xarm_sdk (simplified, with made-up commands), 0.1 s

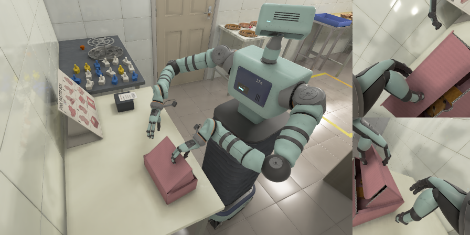R 514 -156 172, 14 27 -95, 80 53 27, 65, tips 13 1 104, 18 78 105, 3 78 106. L 493 18 145, 34 -2 -94, -94 4 -34, 46, tips 13 -10 105, 18 -68 105, 3 -69 105. Base. Camera 830 433 871, -44 -60 -67, -83 56 5
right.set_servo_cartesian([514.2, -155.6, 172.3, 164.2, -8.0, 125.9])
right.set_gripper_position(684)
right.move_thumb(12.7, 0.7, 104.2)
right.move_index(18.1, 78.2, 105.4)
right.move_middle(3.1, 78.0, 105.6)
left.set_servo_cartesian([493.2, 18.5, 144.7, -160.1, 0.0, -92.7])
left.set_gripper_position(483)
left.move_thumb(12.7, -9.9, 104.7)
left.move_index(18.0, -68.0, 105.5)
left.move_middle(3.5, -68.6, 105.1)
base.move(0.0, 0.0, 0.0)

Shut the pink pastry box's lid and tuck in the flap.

right.set_servo_cartesian([514.5, -155.6, 172.3, 164.1, -8.0, 125.9])
right.set_gripper_position(691)
right.move_thumb(12.1, 0.2, 104.2)
right.move_index(18.0, 78.5, 105.3)
right.move_middle(3.2, 78.2, 105.6)
left.set_servo_cartesian([485.3, 18.4, 126.1, -152.5, 0.3, -92.7])
left.set_gripper_position(316)
left.move_thumb(13.3, -15.3, 104.6)
left.move_index(17.9, -63.9, 105.4)
left.move_middle(3.4, -66.3, 104.9)
base.move(0.0, 0.1, 0.0)
